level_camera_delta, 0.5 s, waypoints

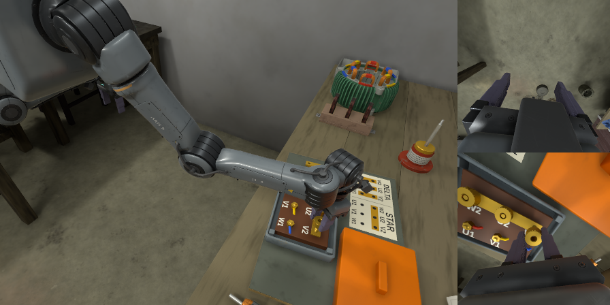R 283 638 448, 0 100 0, 33 -1 -94, 32. L -468 652 1024, 0 100 0, 78 0 -62, 94. Base. Camera 1665, 3 66 75, 100 -4 0

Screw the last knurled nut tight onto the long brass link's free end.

R501516499500501500490 L500500500 B500500500
